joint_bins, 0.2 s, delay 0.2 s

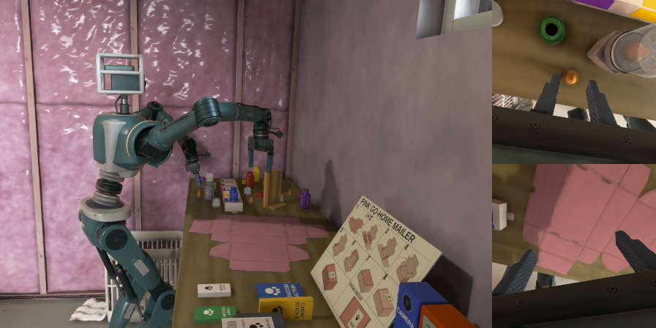R joints -27 122 26 95 118 -83 17, 434 -415 1081, 0 0 -100, 0 -100 0, 110. L joints 108 30 -127 113 -99 49 55, 444 94 893, 23 -13 -96, -50 -86 0, 37. Torso joints 395. Base. Camera -544 -1647 1424, 58 79 -21, 81 -59 4

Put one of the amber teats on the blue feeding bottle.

128 128 128 128 128 128 128 255 126 127 127 127 126 127 129 85 128 128 128 128
